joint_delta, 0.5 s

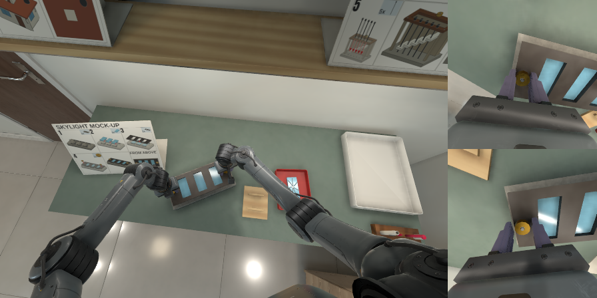R joints 15 3 -19 65 -35 -76 48, 468 -128 77, 0 0 -100, -7 100 0, 40. L joints 45 20 -76 59 -62 -33 -60, 463 142 77, 0 0 -100, 7 -100 0, 29. Torso joints 666. Base. Camera 215 -21 975, 37 -14 -92, -36 -93 0

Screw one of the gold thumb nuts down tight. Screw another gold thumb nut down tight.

R499499502504496496498504 L501504501509497498503515 B500500500
